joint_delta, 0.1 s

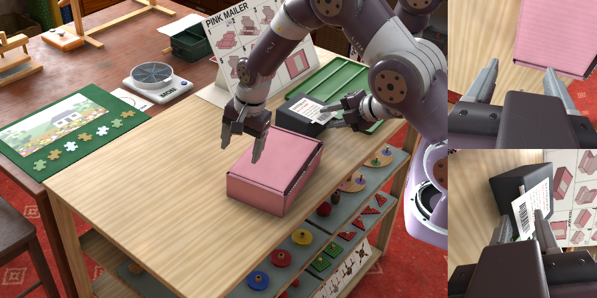R joints -1 13 84 93 10 -65 -88, 418 -217 883, 81 -14 -57, 56 -10 82, 36. L joints -13 53 -12 106 -5 25 -71, 515 94 943, 14 0 -99, -99 -3 -14, 70. Torso joints 758. Base. Camera 64 900 1689, 41 -66 -63, -85 -52 0

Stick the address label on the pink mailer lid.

R501503499497499502499500 L500500500500500500499500 B500500500
